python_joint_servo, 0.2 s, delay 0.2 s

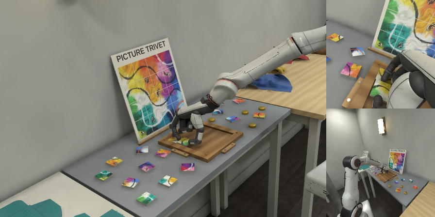R joints -40 15 107 -19 20 43, 560 447 835, -5 33 -94, 98 18 1, 24, tips 24 36 155, 24 98 157, 9 64 89, -14 61 79, -31 60 72. Torso joints 334. Base. Camera -401 1234 1528, 74 -54 -40, -61 -79 -8
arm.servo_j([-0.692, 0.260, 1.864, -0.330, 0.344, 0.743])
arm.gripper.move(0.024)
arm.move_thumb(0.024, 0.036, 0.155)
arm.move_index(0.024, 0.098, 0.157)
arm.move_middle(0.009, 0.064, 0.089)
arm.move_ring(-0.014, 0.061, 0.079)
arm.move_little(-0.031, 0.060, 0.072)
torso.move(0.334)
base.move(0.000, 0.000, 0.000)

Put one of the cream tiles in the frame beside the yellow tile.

arm.servo_j([-0.697, 0.276, 1.846, -0.341, 0.349, 0.756])
arm.gripper.move(0.027)
arm.move_thumb(0.024, 0.033, 0.155)
arm.move_index(0.023, 0.100, 0.157)
arm.move_middle(0.009, 0.064, 0.088)
arm.move_ring(-0.014, 0.061, 0.080)
